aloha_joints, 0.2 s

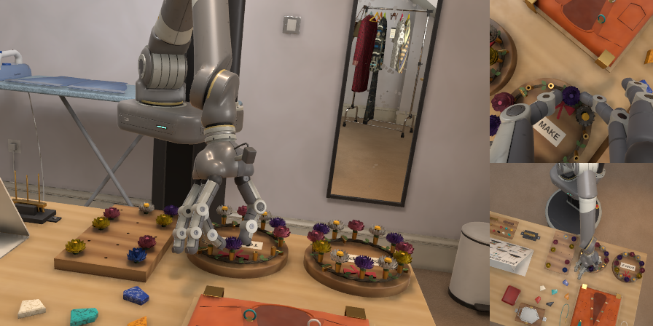R joints -58 34 -10 108 28 18 47, 454 502 73, 22 36 -91, 87 -50 2, 29, tips 0 -27 175, 30 94 177, 0 25 178, -30 95 176. Torso joints 706. Camera 1175 916 453, -84 -47 -28, -50 86 8
[-1.018, 0.600, -0.169, 1.887, 0.496, 0.307, 0.816, 0.19, 0.000, -0.027, 0.175, 0.030, 0.094, 0.177, 0.000, 0.025, 0.178, -0.030, 0.095, 0.176, 0.706]

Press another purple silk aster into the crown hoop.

[-1.018, 0.599, -0.169, 1.887, 0.496, 0.308, 0.816, 0.09, 0.000, -0.016, 0.171, 0.030, 0.094, 0.177, 0.000, 0.008, 0.172, -0.030, 0.095, 0.176, 0.706]
